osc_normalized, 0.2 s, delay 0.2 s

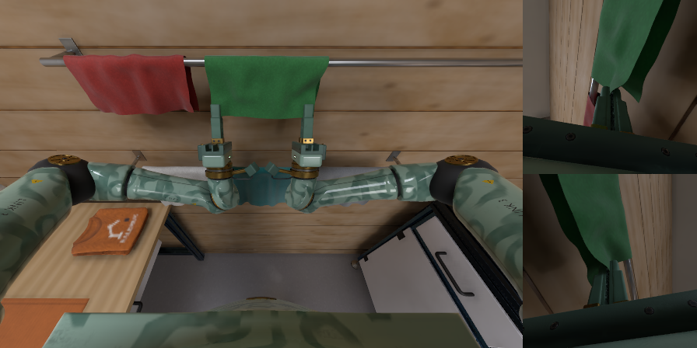R 472 -105 1333, 56 1 83, -83 0 56, 2. L 470 102 1333, 56 0 83, 83 1 -56, 2. Base. Head 0 49. Camera 103 0 1534, 66 0 -75, 0 -100 0

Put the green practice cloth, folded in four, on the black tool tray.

[-0.083, 0.005, 0.085, -0.001, 0.137, 0.001, 0.93, -0.084, -0.001, 0.082, -0.012, 0.141, 0.000, 0.93, 0.000, 0.000, 0.000, 0.000, 0.000]
